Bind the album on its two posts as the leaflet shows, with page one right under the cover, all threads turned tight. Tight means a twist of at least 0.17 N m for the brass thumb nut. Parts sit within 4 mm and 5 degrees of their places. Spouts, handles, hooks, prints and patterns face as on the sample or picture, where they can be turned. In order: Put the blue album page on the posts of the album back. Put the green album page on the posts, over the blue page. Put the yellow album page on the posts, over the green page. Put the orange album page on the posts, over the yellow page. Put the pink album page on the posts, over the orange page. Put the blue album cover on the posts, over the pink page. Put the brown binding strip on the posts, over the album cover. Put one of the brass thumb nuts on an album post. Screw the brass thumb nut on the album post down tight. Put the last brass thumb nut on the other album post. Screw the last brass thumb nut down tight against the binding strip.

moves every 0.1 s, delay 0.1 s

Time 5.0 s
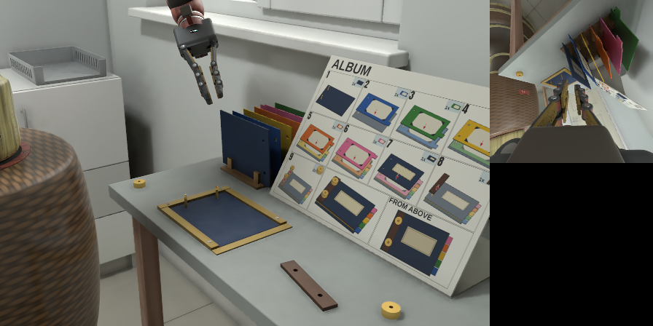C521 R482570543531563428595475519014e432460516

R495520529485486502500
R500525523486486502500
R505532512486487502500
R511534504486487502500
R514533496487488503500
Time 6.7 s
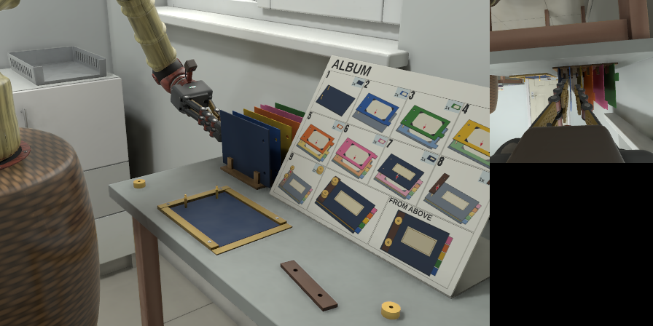C521 R489595551555534424582496558014e430495533

hold
hold
R503504491501500500500
R507509484502500500500
R511511478
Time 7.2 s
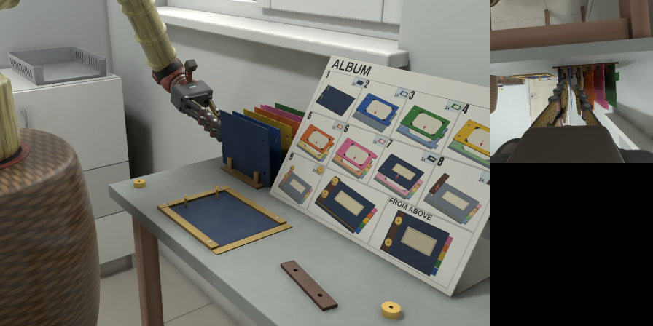C521 R489596548555534424582496557014e431495532

R513508479501500500486
R512507482
R509504488
R504501493
hold
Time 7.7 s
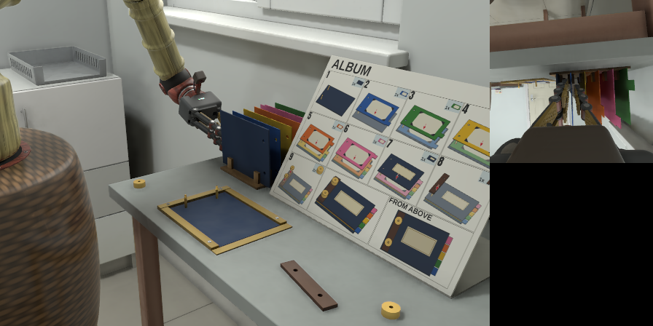C521 R495601540555535424582496557006e435494530

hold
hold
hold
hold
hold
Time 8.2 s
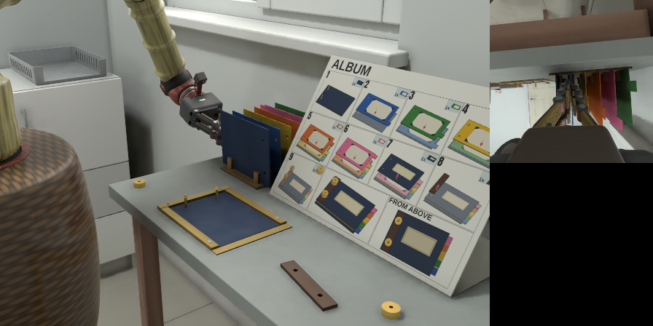C521 R495600540555535424582495558001e435494530

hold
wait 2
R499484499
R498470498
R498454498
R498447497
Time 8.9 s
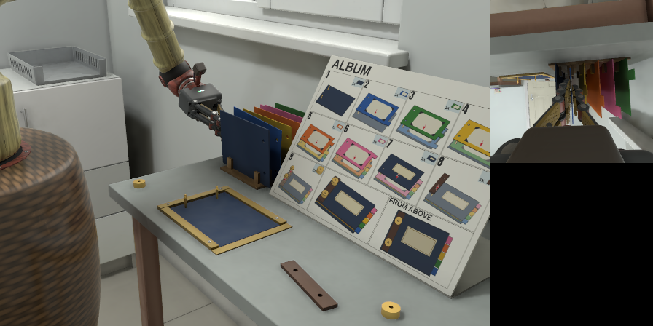C521 R495590540555535425581495558004e434485527

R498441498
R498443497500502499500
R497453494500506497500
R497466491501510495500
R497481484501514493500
